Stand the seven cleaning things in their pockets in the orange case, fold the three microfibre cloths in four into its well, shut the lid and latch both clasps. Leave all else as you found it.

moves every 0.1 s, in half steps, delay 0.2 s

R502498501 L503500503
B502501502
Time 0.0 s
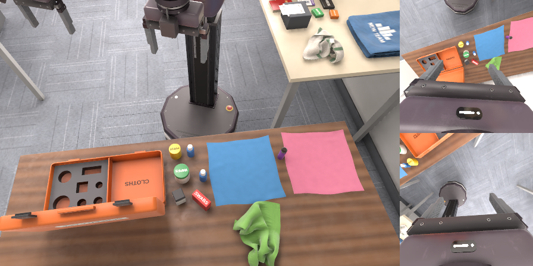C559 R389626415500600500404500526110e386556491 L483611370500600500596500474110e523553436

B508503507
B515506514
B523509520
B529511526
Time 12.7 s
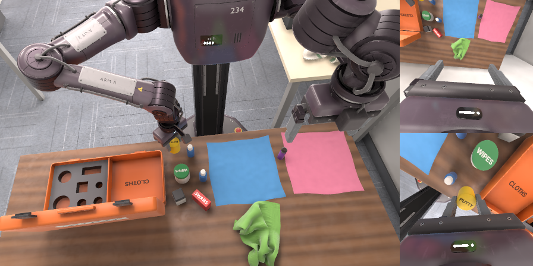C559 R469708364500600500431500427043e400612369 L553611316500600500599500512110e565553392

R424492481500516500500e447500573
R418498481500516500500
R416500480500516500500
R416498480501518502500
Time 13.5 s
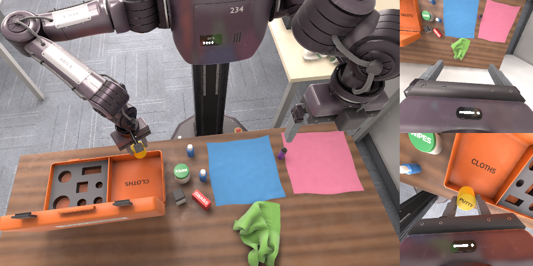C559 R436705355501600500416501446043e381615402 L553611316500600500599500512110e566553391

R417498479501518502500
R417498479500516500500
R417498479498516501500
R416498482499518502500
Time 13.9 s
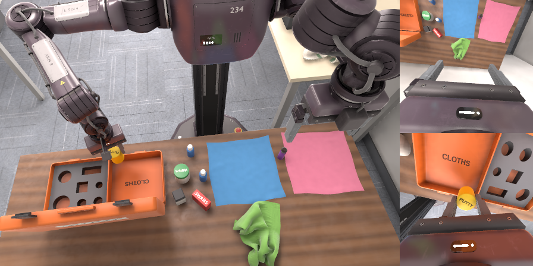C559 R417705350501600500409501458043e380617411 L553611316500600500599500512110e566553391

R418498481501518502500
R418498481500518500500
R417496479498518501500
R417496479499518502500
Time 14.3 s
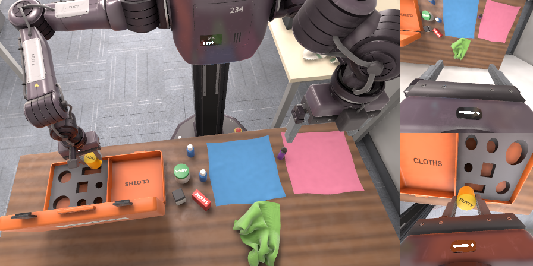C559 R398705345501600500404501470043e379617414 L553611316500600500599500512110e566553391

R420498481501516502500
R431504484500514500500
R447512488500512500500
R467522494
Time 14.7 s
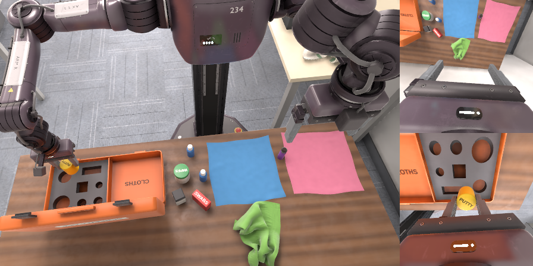C559 R379705340501600500401501483043e380616411 L553611316500600500599500512110e566553391

R487528497499502502500
R499524502499502502500
R501514504
R503504503
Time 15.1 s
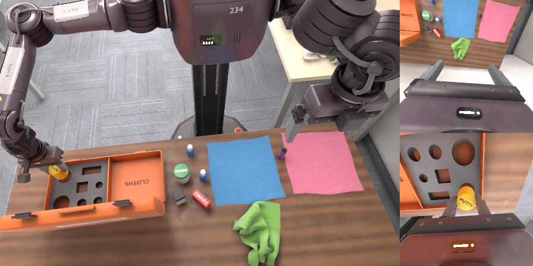C559 R373711338500600500401500488043e380616408 L553611315500600500599500512110e566553391

R502500501
hold
hold
hold
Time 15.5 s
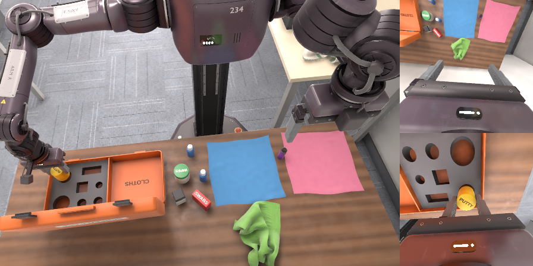C559 R373712338500600500401500488043e380616407 L553611316500600500599500512110e566553391

R501502502
R501506502
R501508504
R501508504
R501508504
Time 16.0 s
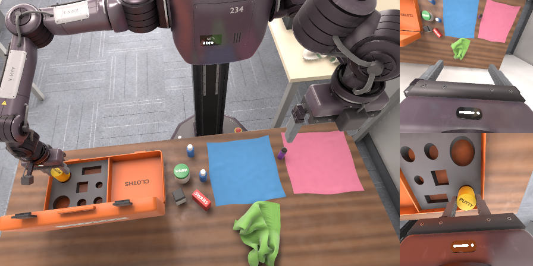C559 R373714338500600500401500488043e380617407 L553611316500600500599500512110e566553391

R502506501
R502506501
R501508504
R501508504
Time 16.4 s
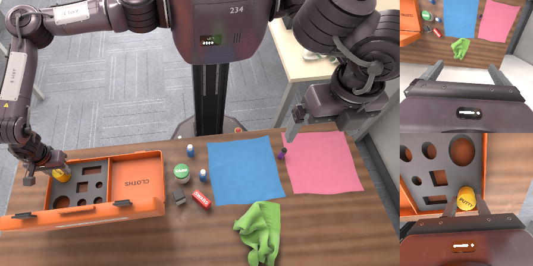C559 R373716338500600500401500488043e380617406 L553611316500600500599500512110e566553391

R502506501
R502506501
R503508503
R503508503
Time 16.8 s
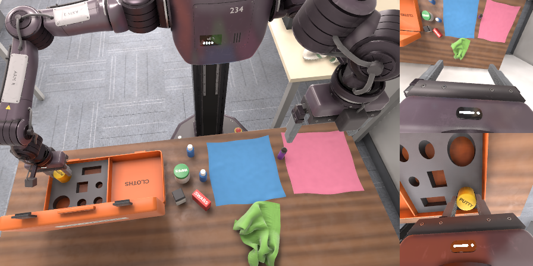C559 R372719338500600500401500488043e381617405 L553611316500600500599500512110e566553391

R502508501
R501508502
R501508502
R501506502
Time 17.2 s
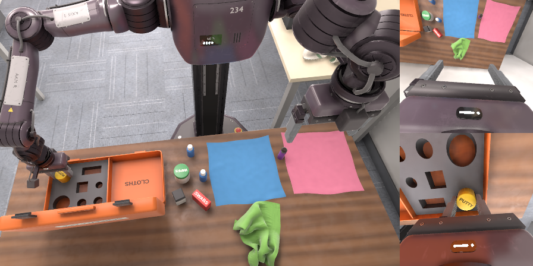C559 R373721338500600500401500488043e381617404 L553611316500600500599500512110e566553391

R501506504
R503498503
hold
R500498500
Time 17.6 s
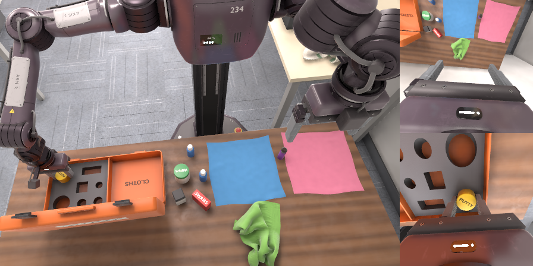C559 R373722339500600500401500488043e381617404 L553611316500600500599500512110e566553391

hold
hold
hold
R501498504500500500509
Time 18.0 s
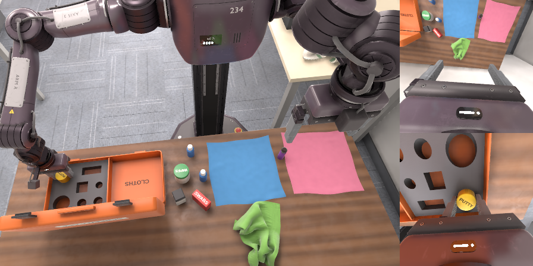C559 R373722338500600500401500488043e381617404 L553611316500600500599500512110e566553391

hold
hold
hold
hold
hold
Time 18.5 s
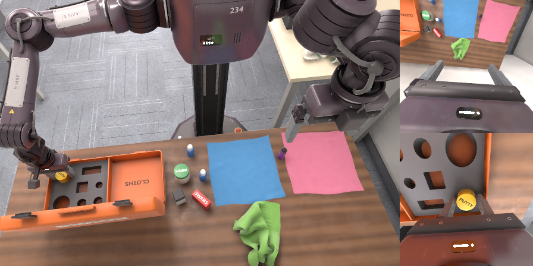C559 R372722338500600500401500488052e381617404 L553611316500600500599500512110e566553391

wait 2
R502488501
R502480501
R503468503
R503456503
R502448501
